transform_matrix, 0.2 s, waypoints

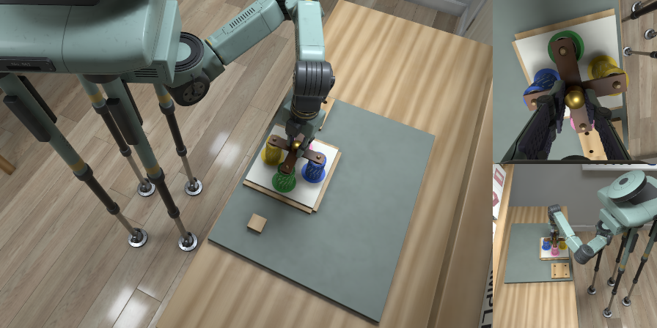R 532 -179 1004, 0 0 -100, -79 61 0, 26. Base. Camera 419 -686 1819, -2 48 -88, 100 3 0
matrix: -0.610 -0.792 0.000 0.532 -0.792 0.610 0.001 -0.179 -0.001 0.001 -1.000 1.004; gripper: 0.026
base: 0.000 0.000 0.000

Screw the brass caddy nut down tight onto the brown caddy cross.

matrix: -1.000 0.004 -0.001 0.532 0.004 1.000 -0.002 -0.180 0.001 -0.002 -1.000 1.005; gripper: 0.020
